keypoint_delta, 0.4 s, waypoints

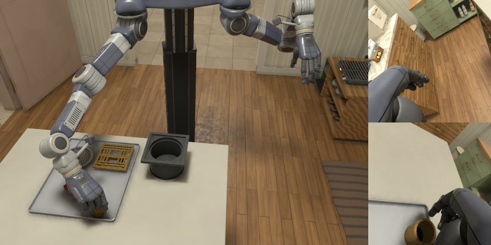R -289 856 606, 1 100 0, 78 0 -62, 37, tips 15 11 124, 15 82 125, 6 44 74, -10 41 66, -21 39 60. L 426 624 1023, 0 100 0, -13 0 99, 96, tips 15 12 123, 21 -106 124, 4 -106 125, -13 -107 122, -28 -104 102. Base. Camera 904, -1 65 76, 100 1 0

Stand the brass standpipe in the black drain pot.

R500506501502501497495501502t500500500i500500500m500500500r500500500l500500499 L500500500500500500500500500 B500500500
